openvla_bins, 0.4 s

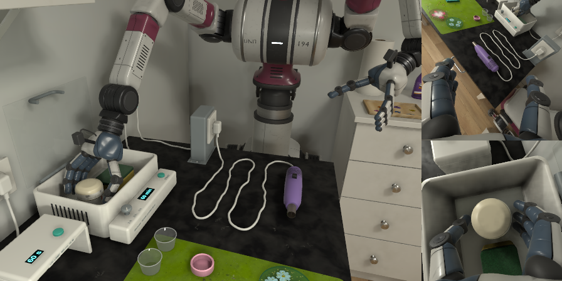R -282 123 759, -25 96 -10, -90 -20 38, 77, tips 0 -48 145, 23 47 147, 0 47 147, -23 47 147. L 377 -88 833, -74 67 -2, -51 -54 67, 126, tips 0 76 145, 23 -74 147, 0 -74 147, -23 -74 147. Camera 496, 1 -90 -43

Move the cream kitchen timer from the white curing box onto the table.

128 132 129 128 128 128 158 128 130 128 128 126 128 128 126 128 128 125 128 128 128 128 128 128 128 255 128 128 128 128 128 128 128 128 128 128 128 128
